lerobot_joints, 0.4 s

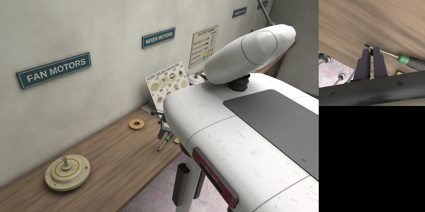R joints 77 88 -92 140 -92 75 -4, 573 17 104, 11 25 -96, 92 -40 0, 8. Torso joints 651. Base. Camera -200 433 919, 73 -38 -57, -43 -90 5
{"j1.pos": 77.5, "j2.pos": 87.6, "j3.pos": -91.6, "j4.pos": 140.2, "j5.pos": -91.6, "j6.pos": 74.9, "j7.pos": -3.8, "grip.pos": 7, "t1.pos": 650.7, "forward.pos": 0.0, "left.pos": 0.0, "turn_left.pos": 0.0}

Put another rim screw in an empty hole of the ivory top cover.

{"j1.pos": 63.9, "j2.pos": 83.9, "j3.pos": -91.0, "j4.pos": 141.1, "j5.pos": -93.6, "j6.pos": 69.6, "j7.pos": -2.7, "grip.pos": 0, "t1.pos": 650.7, "forward.pos": 0.0, "left.pos": 0.0, "turn_left.pos": 0.0}
